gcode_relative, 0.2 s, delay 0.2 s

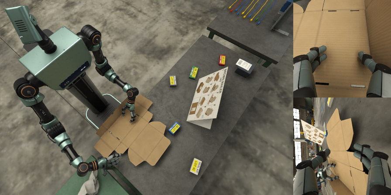R 615 -213 916, 41 76 -51, -1 -55 -83, 59, tips 0 -39 145, 12 37 146, -12 37 146. L 437 51 826, 20 -65 -73, -97 -3 -24, 80, tips 0 50 145, 12 -47 147, -12 -47 146. Base. Camera 860 -93 2093, -30 28 -91, 76 64 -6

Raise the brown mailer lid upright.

T1 G91 G1 X8.4 Y10.5 Z-24.3 A0.1 B0.3 C0.2 S59.0
T2 G91 G1 X0.0 Y0.0 Z0.0 A0.0 B0.0 C0.0 S77.6
